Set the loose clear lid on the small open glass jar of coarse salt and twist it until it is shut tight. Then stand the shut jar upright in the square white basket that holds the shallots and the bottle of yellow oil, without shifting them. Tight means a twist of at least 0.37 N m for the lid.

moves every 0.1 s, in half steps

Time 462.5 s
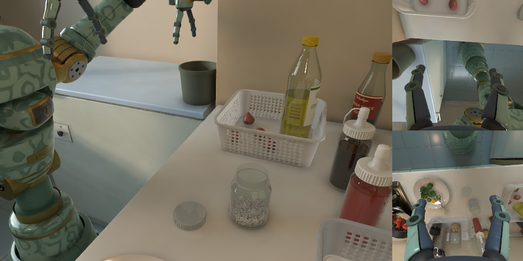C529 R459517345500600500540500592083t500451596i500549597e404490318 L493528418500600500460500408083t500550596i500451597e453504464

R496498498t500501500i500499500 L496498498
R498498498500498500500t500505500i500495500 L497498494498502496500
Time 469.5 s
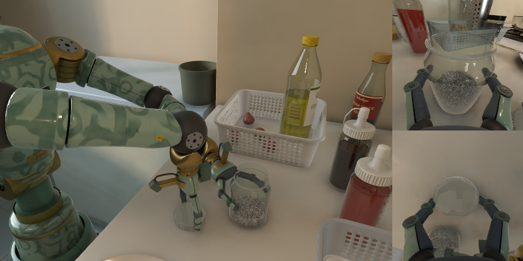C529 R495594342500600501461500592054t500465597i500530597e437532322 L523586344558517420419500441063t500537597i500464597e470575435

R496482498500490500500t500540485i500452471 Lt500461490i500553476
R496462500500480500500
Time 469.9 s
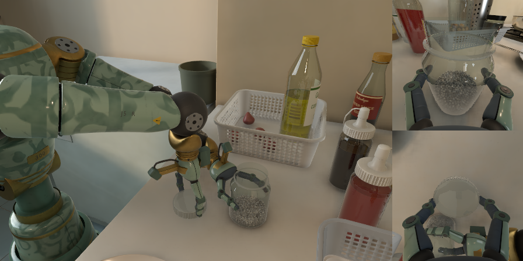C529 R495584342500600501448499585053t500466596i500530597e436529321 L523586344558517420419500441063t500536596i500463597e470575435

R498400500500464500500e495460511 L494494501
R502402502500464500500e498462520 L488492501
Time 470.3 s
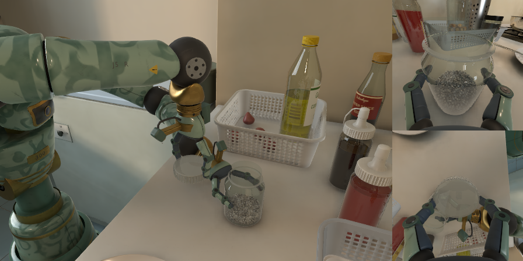C529 R496567342500600501429499571053t500466596i500530597e435521324 L520585344558517421419500441063t500536596i500463597e469576436

R513472509500466500500 L436494504
R515490509500464500500 L430496505
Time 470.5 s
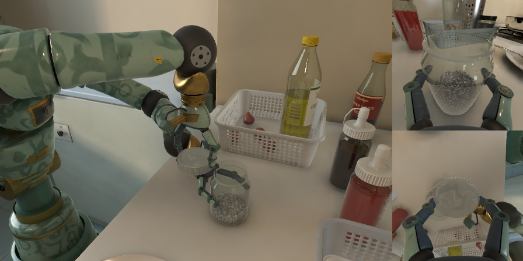C529 R498564343500600501421499561053t500466596i500530597e436521327 L514585344558517420419500441063t500536596i500463597e467579438

R515504507500464500500 L434496506
R513508507500466498500 L442498505
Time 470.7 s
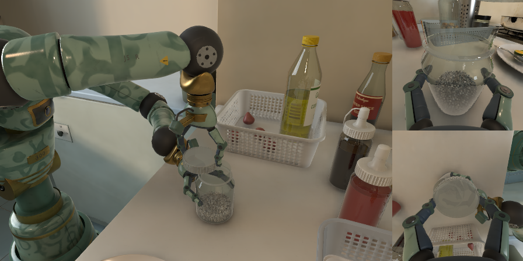C529 R501564344500600501412499547053t500466596i500530597e438523330 L505585345558517421419500441063t500536596i500463597e464582440

R507508505500472498500 L462502502
R502506502498480500500 L482504500
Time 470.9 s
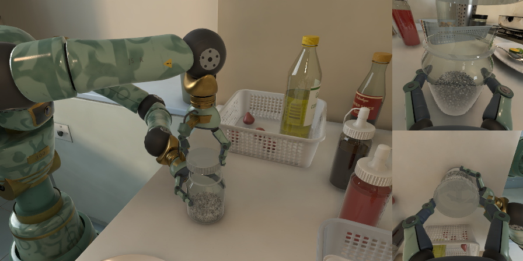C529 R502565345500600501408500539053t500466596i500530597e439524331 L502586346558517421419500441063t500536596i500463597e463584441

R498504500500488500500 L492502499
R496502500500492500500
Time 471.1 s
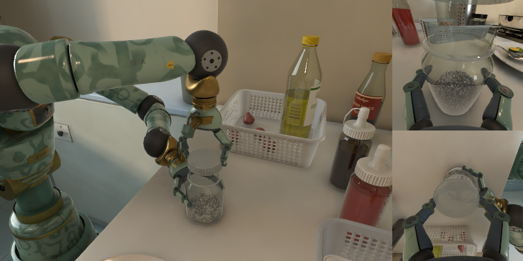C529 R502565345500600501406500535053t500466596i500530597e440525332 L502586346558517421419500441063t500536596i500463597e462585441

R496500500
hold
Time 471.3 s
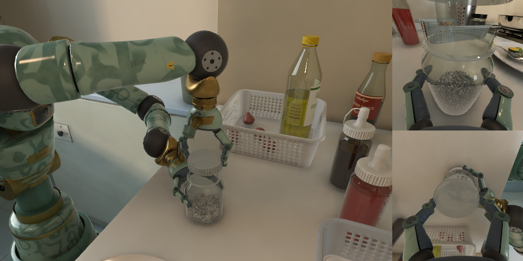C529 R502566345500600500406500534053t500466596i500530597e440525333 L502586345558517421419500441063t500536596i500463597e462585441

hold
hold
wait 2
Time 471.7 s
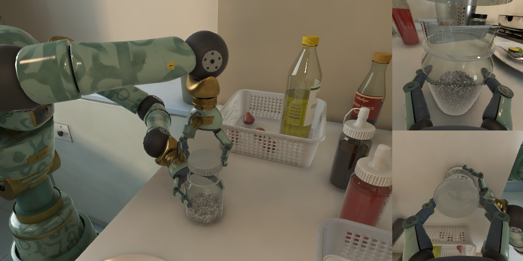C529 R502566345500600500406500534053t500466596i500530597e440525333 L502586345558517420419500441063t500536596i500463597e462585441

R492498499
hold
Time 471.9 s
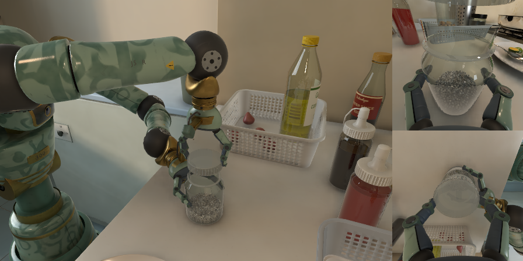C529 R502566345500600500406500534053t500466596i500530597e440525332 L502586345558517420419500441063t500536596i500463597e462585441

hold
R496500500
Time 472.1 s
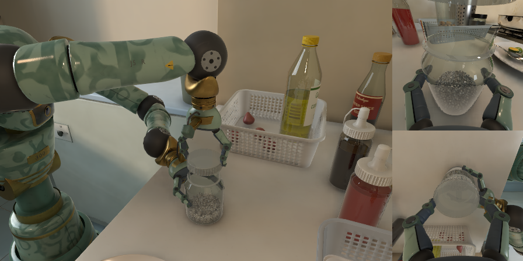C529 R502566345500600500406500534053t500466596i500530597e440525332 L502586345558517420419500441063t500536596i500463597e462585441

hold
hold
R494498503
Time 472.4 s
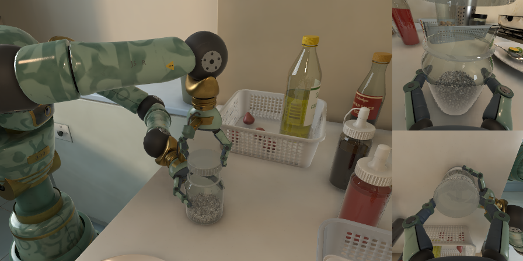C529 R502566345500600500406500534053t500466596i500530597e440525332 L502586345558517420419500441063t500536596i500463597e462585441

R494498505
R494502505
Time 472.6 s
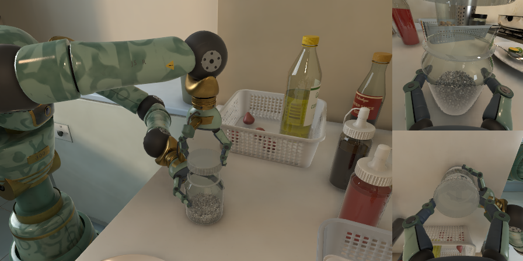C529 R502566346500600500406500534053t500466596i500530597e440525333 L502586345558517420419500441063t500536596i500463597e462585441

R494508503
R494516501
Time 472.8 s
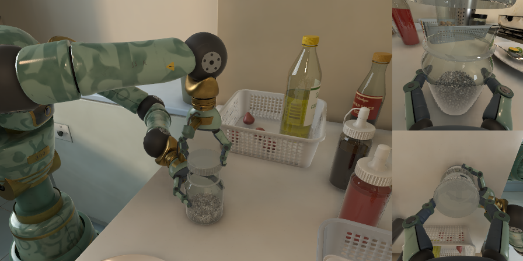C529 R502567346500600500406500534053t500466596i500530597e440525332 L502586346558517420419500441063t500536596i500463597e462585441

R494522499
R494520499
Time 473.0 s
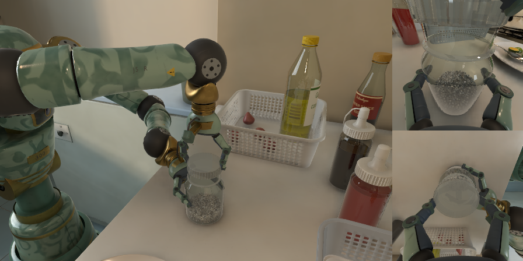C529 R502569346500600500406500534053t500466596i500530597e440527332 L502586345558517420419500441063t500536596i500463597e462585441

R494516499
hold
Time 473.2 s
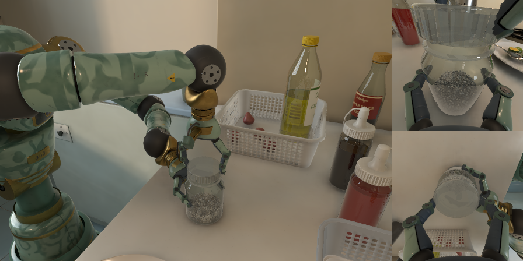C529 R502570346500600500406500534053t500466596i500530597e440527331 L502586345558517420419500441063t500536596i500463597e462585441

R496504500
hold
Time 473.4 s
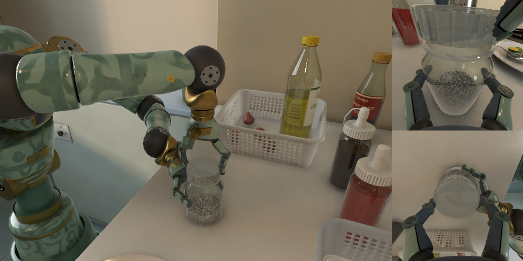C529 R502571346500600500406500534053t500466596i500530597e440527331 L502586345558517420419500441063t500536596i500463597e462585441

hold
R496504500500530500500e501500506
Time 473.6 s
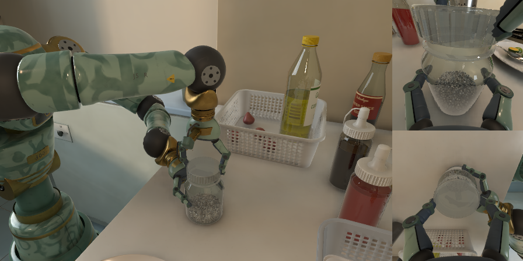C529 R502571346500600500406500534053t500467596i500531596e440527331 L502586345558517420419500441063t500536596i500463597e462585441

R496504500500564500500
R496504500500592500500
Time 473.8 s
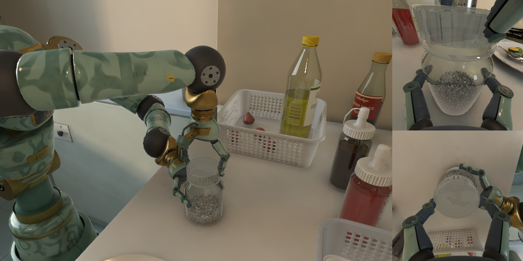C529 R502571346500600500412500547053t500467596i500531596e440527331 L502586345558517420419500441063t500536596i500463597e462585441

R496504502500606500500e501500508
R496504502500614500500
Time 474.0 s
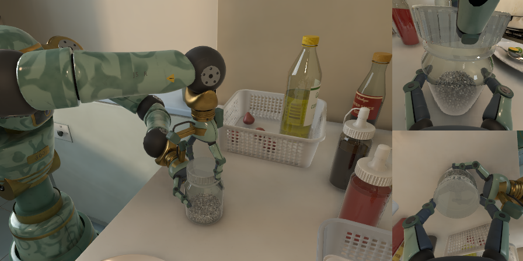C529 R502571346500600500441500581053t500467596i500530596e440526332 L502586345558517420419500441063t500536596i500463597e462584441

R496504502500616500500
R496504502500616500500e499496510
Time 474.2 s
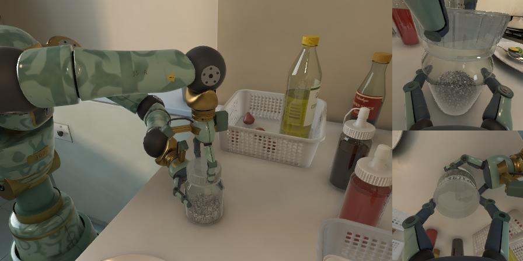C529 R502571346500600500479500598053t500467596i500530596e440526332 L502586345558517420419500441063t500536596i500463597e462584441

R496504502500614500500
R496504502500614500500
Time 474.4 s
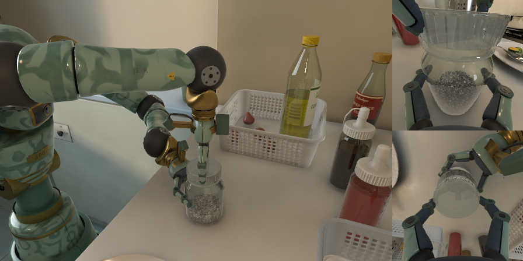C529 R502571346500600500520500598053t500466596i500530596e440524333 L502586345558517420419500441062t500536596i500463597e462584441

R496504500500616500500
R496504500500616498500e499498508
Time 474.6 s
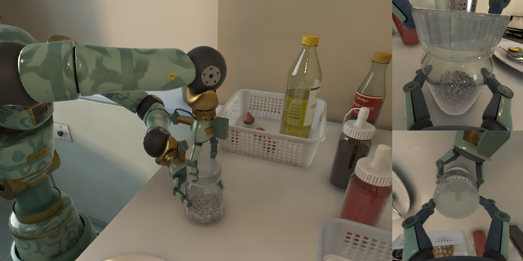C529 R502571346500600500558500581053t500466596i500530596e440525333 L502586346558517420419500441062t500536596i500462597e462584441

R496504500500616498500
R496504502502616500500
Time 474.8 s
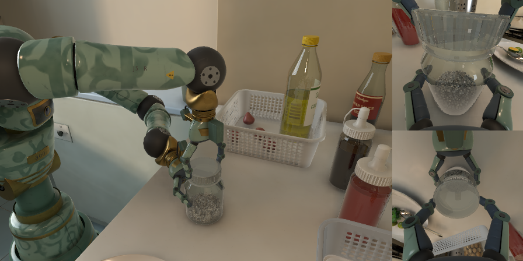C529 R502571346501600499580500560053t500466596i500530596e440523334 L502586345558517420419500441062t500536596i500462597e462585441

R496504502502616500500
R496504502500614500500
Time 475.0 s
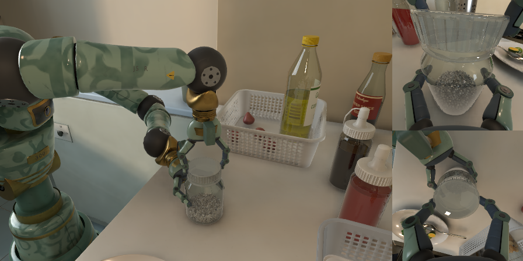C529 R502571346500600500598500522053t500466596i500530596e440524334 L502586346558517420419500441062t500536596i500462597e462584441

R496504500500614500500
R496504500500616500500
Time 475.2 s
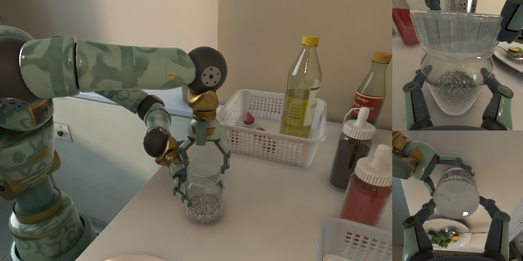C529 R502571346500600499596500471053t500467596i500530596e440524335 L502586346558517420419500441062t500536596i500462597e462584441

R496504500500616498500
R496504502500616498500e504512500
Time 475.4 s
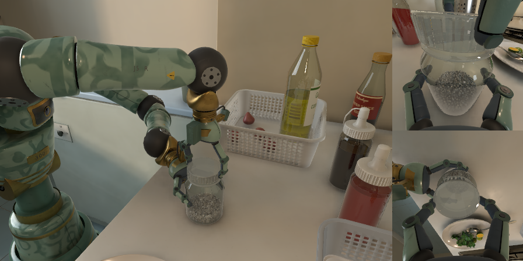C529 R502571346500600499576500435053t500467596i500530596e440523335 L502586345558517420419500441062t500536596i500462597e462584441

R496504500500616500500
R496504500502616500500
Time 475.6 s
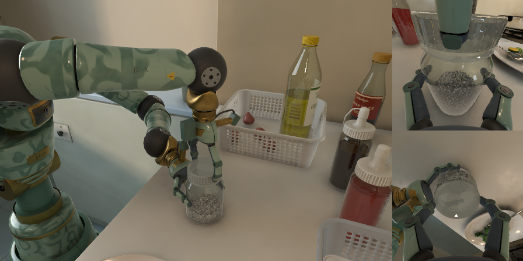C529 R502571346500600499543500410053t500467596i500531596e440524334 L502586345558517420419499441062t500535596i500462597e462585441

R496502500500614500500
R496502500500610500500
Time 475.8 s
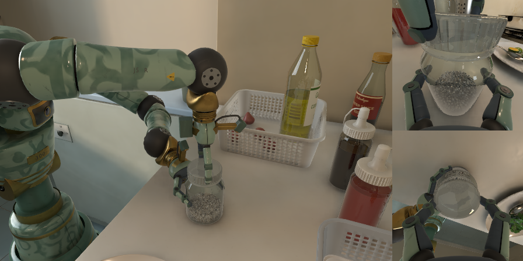C529 R502571346499600500503500400053t500467596i500531596e440524334 L502586345558517420419500441062t500535596i500462597e462585441

R496504500500602498500
R494502501500588498500 L496498500502498498500
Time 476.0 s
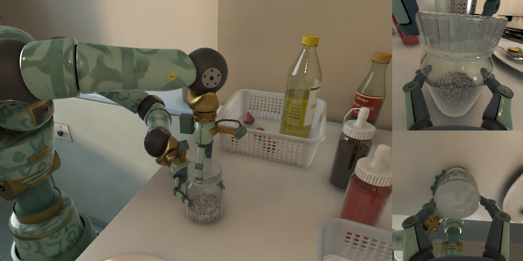C529 R502572346500600500468500405053t500467596i500531596e440524334 L502586346557517420419499442062t500535596i500462597e462584441

R494502499500570500500
R496502498500544500500
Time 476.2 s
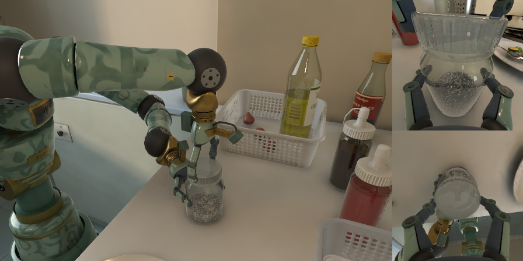C529 R502572346500600500446500416053t500468596i500531596e440523334 L502586346557517420419500442062t500535596i500462597e462584441

hold
hold
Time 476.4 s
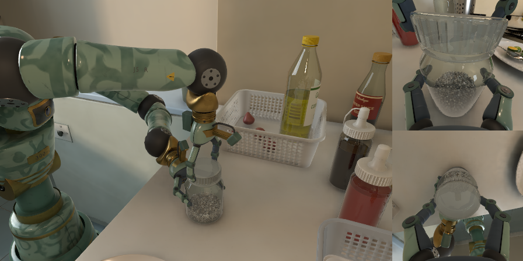C529 R502572346500600500440500420053t500468596i500531596e440523334 L502586346557517419418500442062t500535596i500462597e463584441

hold
Rt500529493i500458483 L498498498500496500500t500472496i500546487
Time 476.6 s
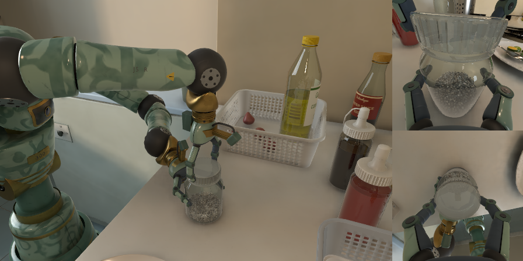C529 R502572346500600500440500420053t500468596i500531596e440523334 L502586346557517420418500442062t500535596i500462597e462584441

Rt500510500i500483499 Lt500490500i500517500
Rt500499500i500501500 Lt500501500i500499500
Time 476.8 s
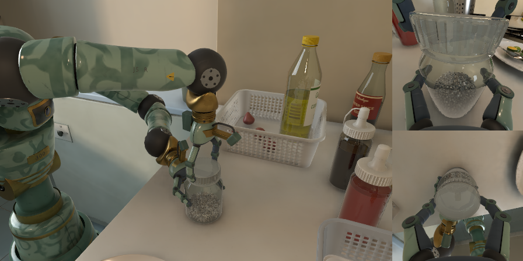C529 R502572346500600500440500420055t500466596i500532596e440524334 L502586345557517419418500442064t500536596i500461597e463584441

R496500498t500497500i500503500 Lt500503500i500497500
R496488498t500496500i500505500 L496498500t500505500i500495500
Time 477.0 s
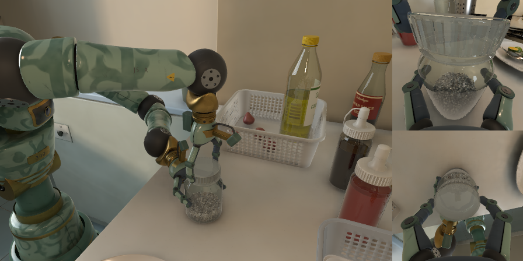C529 R502572346499600500439500421059t500464596i500534596e440524334 L502586345558517420419500442068t500538596i500458597e462584441

R494470499t500490500i500512500 L496496500t500510500i500492500
R489446493t500490499i500509500 L496488500504496504500t500508500i500495500
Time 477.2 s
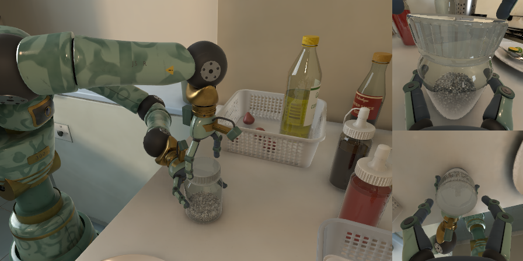C529 R502568346500600500439500421071t500458596i500540597e439523334 L502586346558518421419500441080t500544596i500453597e462584441

R480432484t500495500i500505500 L498478500509494509500t500504500i500500499
R467428471 L498470500517494514500i500503500e533454493
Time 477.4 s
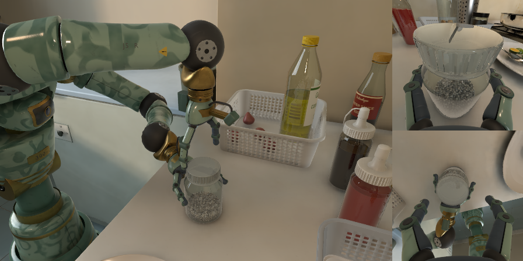C529 R501562344500600500439500421077t500455595i500543597e438519333 L502584346559521422420500440082t500546596i500453597e464582440

R456434456t500502501 L496466502522492520500e539442488
R444452443e455452446 L496464502526490522500e534444481
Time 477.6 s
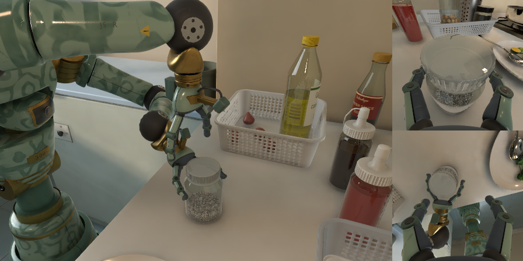C529 R495554339500600500439500421076t500456596i500543597e434514328 L502580346559535427423499437080t500546596i500455597e468576440

R438472438 L496462502526490524500
R433484434 L498462500526492524500
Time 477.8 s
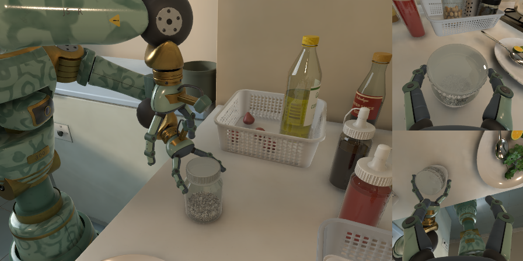C529 R489552332500600500439500421075t500457596i500543597e428509322 L502576346558547433425498434080t500546596i500455597e471571437

R435490434 L498466500524492524500
R435492434 L498474500524490522500
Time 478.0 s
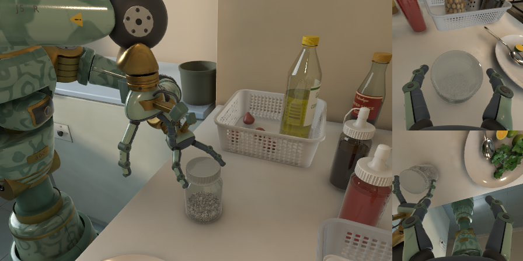C529 R484551326500600500439500421075t500457596i500543597e421506314 L502574346556555438427498432080t500546596i500455597e474566434

R438492438 L498482500526490522500
R445492447e452494462 L498490500526490524500
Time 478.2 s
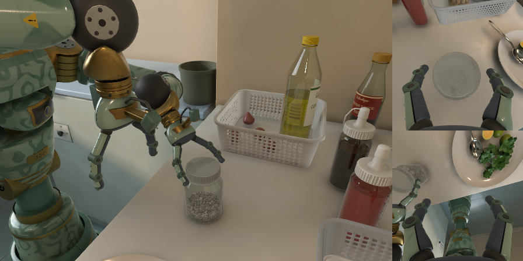C529 R476550318500600500439500421075t500457596i500543597e415506308 L502572347553567448430499429080t500546596i500455597e475563430

R458494458e464494475 L498496500524492522500
R473496474 L498498500518494516500
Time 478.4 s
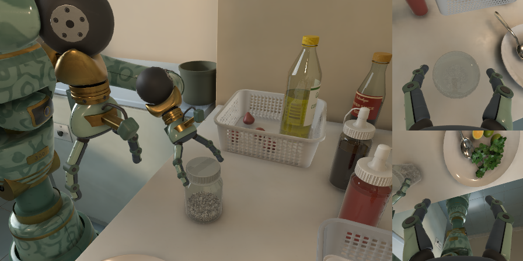C529 R473550315500600500439500421075t500457596i500543597e410505305 L502572347549574454432500427080t500546596i500455597e476560426

R487498489 L498498500511496509500
R494498497 L498498502507498505500
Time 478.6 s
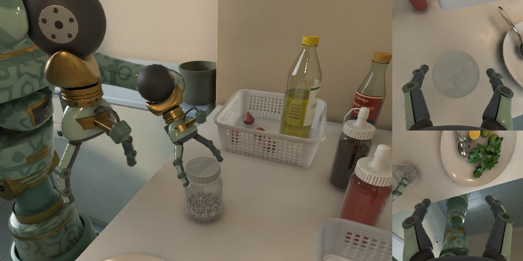C529 R471550313500600500439500421075t500457596i500543597e408505304 L502572346547578458433501426080t500546596i500455597e476559424

R496498500
R496498500 L498498502500500502500
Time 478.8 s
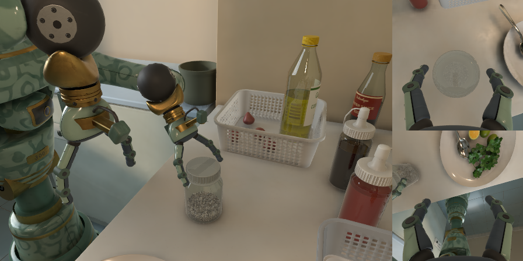C529 R471550313500600500439500421075t500457596i500543597e408505304 L502572347546579459433501426080t500546596i500455597e476558424

hold
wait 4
R500498504
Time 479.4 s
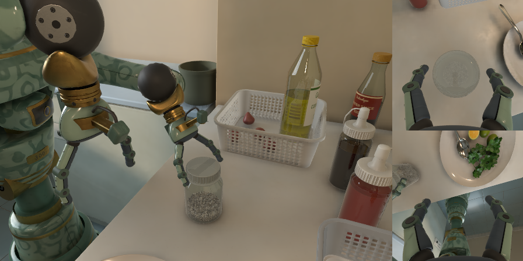C529 R471549313500600500439500421075t500457596i500543597e408505304 L502572347546579459433500426080t500546596i500455597e476558424

hold
hold
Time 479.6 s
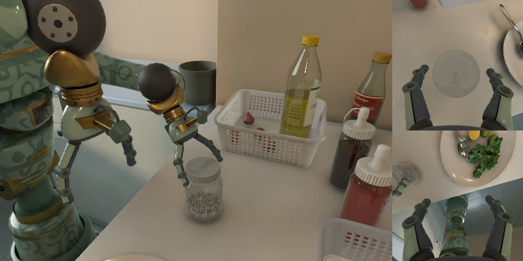C529 R471549313500600500439500421075t500457596i500543597e408505304 L502572347546579459433500426080t500546596i500455597e476558424

hold
L497498506t500494500i500505500
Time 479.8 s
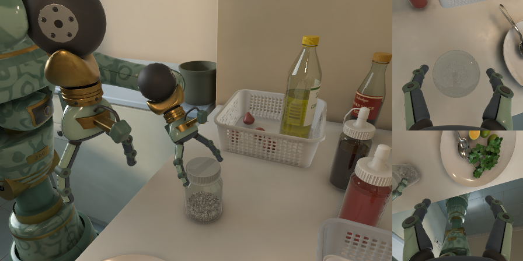C529 R471549313500600500439500421075t500457596i500543597e408505304 L502572347546579459433500426079t500545596i500455597e476558424

L495500509
hold
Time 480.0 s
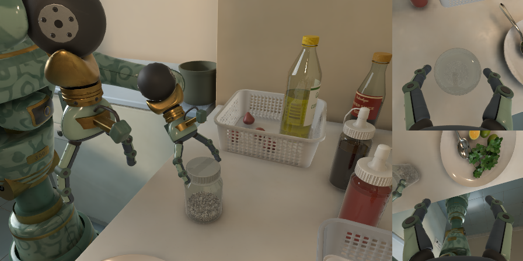C529 R471549313500600500439500421075t500457596i500543597e408505304 L501572347546579459433500426070t500540596i500460597e476558424

L496498504t500497500i500504500
R498500502 L498498502i500504500
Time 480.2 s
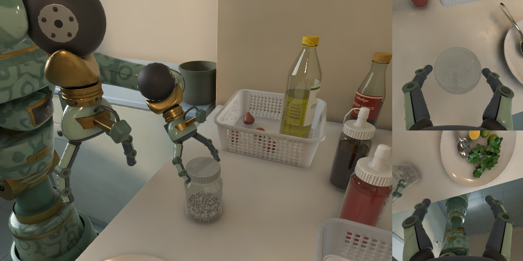C529 R471549313500600500439500421075t500457596i500543597e408505304 L501572348546579459433500426067t500539596i500461597e476558425

Lt500498500i500504500
Lt500498500i500504500
Lt500497500i500504500
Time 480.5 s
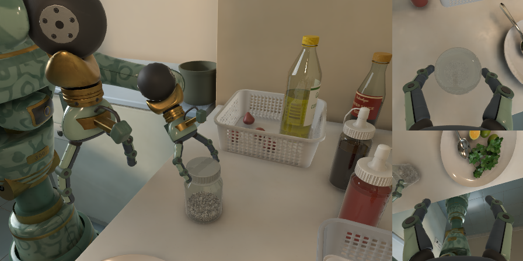C529 R471550313500600500439500421075t500457596i500543597e408505304 L501572348546579459433500426061t500537596i500465597e476558425

Lt500497500i500504500
Lt500497500i500504500
Lt500498500i500500499
Lt500487500i500521498
Lt500472495i500540487
